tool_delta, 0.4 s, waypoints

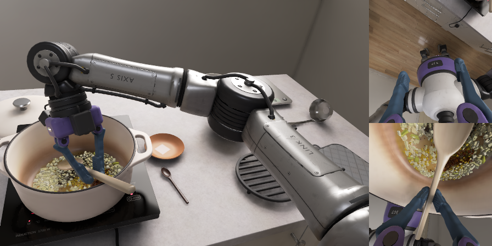R -126 410 388, 32 89 -34, 73 0 68, 5. L -84 129 4, 0 100 0, 43 0 90, 100. Camera 554, 7 58 81, 99 -11 0

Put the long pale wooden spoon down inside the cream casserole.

R500500499500500500518
